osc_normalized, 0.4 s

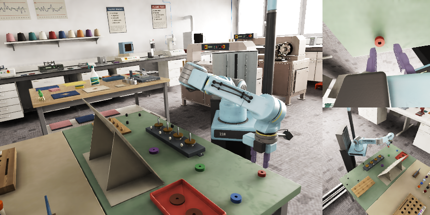R 581 114 51, 0 0 -100, -64 -76 1, 36. Base. Camera 1317 25 481, -90 -32 -29, -31 95 -8

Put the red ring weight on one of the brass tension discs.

[0.009, 0.040, -0.069, 0.000, 0.000, 0.000, 0.00, 0.000, 0.000, 0.000]
